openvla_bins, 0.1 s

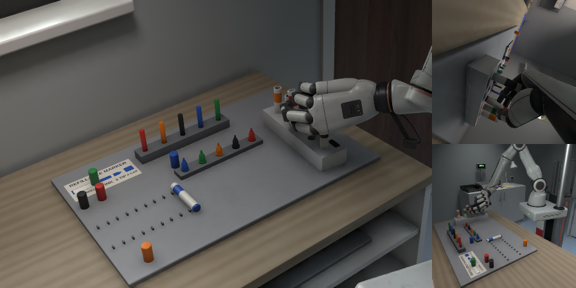R 182 -79 1419, -50 -19 85, -84 37 -41, 12, tips 21 49 177, 34 82 178, 9 83 179, -14 58 86, -31 58 77. Base. Camera 858, -9 -82 -56

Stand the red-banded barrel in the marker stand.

130 130 127 134 125 131 0 128 128 128 128 128 128 128 128 128 128 128 128 128 128 128 128 128 128
